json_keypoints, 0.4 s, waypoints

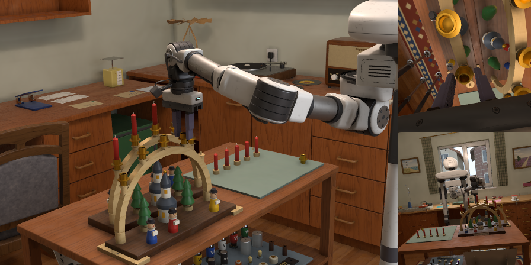R 689 189 255, 0 0 -100, 98 -18 0, 34. Base. Camera -143 1484 706, 50 -82 -28, -86 -51 -3
{"arm": {"points": [689.5, 189.4, 375.5, 662.7, 194.3, 255.5, 715.5, 184.6, 255.4]}, "base": [0.0, 0.0, 0.000]}

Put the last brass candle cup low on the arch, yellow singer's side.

{"arm": {"points": [685.4, 174.2, 398.9, 658.7, 179.2, 278.9, 711.5, 169.5, 278.8]}, "base": [0.1, 0.0, 0.000]}
